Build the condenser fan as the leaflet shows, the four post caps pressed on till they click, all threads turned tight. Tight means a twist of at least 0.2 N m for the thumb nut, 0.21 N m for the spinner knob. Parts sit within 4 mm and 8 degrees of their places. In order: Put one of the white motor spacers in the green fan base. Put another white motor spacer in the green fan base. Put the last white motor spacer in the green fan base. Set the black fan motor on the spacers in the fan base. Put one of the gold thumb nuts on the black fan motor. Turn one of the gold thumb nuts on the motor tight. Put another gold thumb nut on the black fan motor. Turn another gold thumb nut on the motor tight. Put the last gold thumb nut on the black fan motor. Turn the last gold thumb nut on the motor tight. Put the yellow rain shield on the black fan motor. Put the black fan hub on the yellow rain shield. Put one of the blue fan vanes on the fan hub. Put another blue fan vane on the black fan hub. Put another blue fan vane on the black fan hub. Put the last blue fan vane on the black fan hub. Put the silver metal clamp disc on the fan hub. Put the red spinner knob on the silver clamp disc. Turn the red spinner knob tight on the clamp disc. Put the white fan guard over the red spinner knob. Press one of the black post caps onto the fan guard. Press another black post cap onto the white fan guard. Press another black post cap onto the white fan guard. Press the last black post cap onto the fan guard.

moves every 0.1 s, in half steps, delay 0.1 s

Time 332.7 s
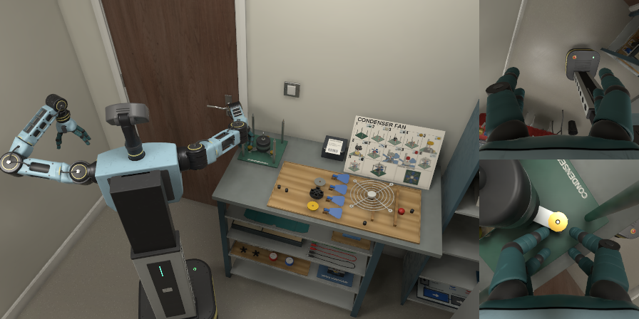C543 R497854657524591465417500444029t519478631i519522631m481523631r481478631e488786601 L295785593500600500599500517112t519566631i519434631m481434631r481566631e259764534

hold
R486500497
R477500493
R485500485
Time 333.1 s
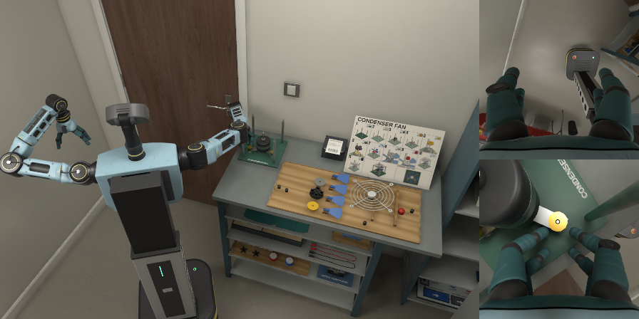C543 R496854657524591465418500443029t519477631i519522631m481523631r481478631e488786601 L295785593500600500599500517112t519566631i519434631m481434631r481566631e259764534

R504498476
R520498472
R527498470
R527500481
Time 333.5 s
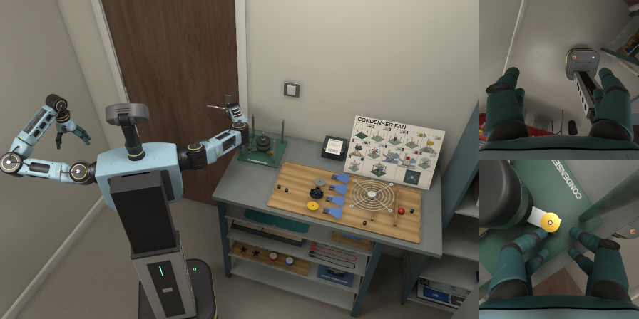C543 R496854654524591466418500443032t518474632i519522631m481523631r481478631e491785598 L294785593500600500599500517112t519566631i519434631m481434631r481566631e259764534

R519498497t501504499
R502498516t500505499
R484498528t500504499
R469500522t500501500
